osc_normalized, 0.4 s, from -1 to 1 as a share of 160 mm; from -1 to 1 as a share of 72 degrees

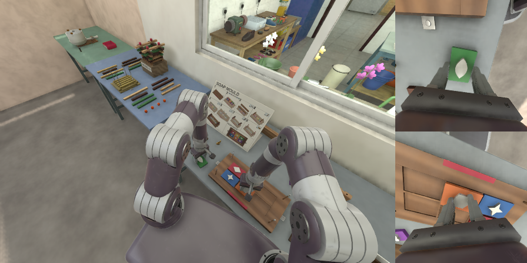R 348 -60 45, 0 0 -100, -22 98 1, 32. L 402 234 22, 0 0 -100, -90 43 -1, 54. Base. Camera 10 37 835, 55 29 -78, 47 -88 0

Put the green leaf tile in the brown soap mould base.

[0.001, 0.000, -0.048, 0.000, 0.000, 0.000, 0.53, -0.002, -0.001, -0.025, -0.001, 0.001, -0.004, 0.71, 0.000, 0.000, 0.000]
